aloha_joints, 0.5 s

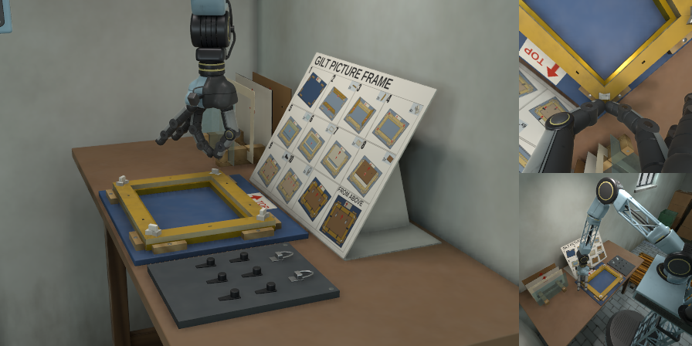R joints -1 60 15 110 -52 16 -68, 624 132 85, 0 0 -100, -61 79 0, 0, tips 0 -12 176, 30 126 156, 0 8 176, -30 123 159. Torso joints 820. Base. Camera 26 -1308 538, 42 85 -31, 90 -45 0
[-0.016, 1.054, 0.254, 1.926, -0.912, 0.278, -1.190, 0.00, 0.000, -0.012, 0.176, 0.030, 0.126, 0.156, 0.000, 0.008, 0.176, -0.030, 0.123, 0.159, 0.820, 0.000, 0.000, 0.000]

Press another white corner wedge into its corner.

[-0.269, 0.980, 0.026, 2.138, -0.621, 0.035, -0.664, 0.00, 0.000, -0.010, 0.175, 0.030, 0.126, 0.155, 0.000, 0.006, 0.175, -0.030, 0.127, 0.155, 0.820, 0.000, 0.000, 0.000]
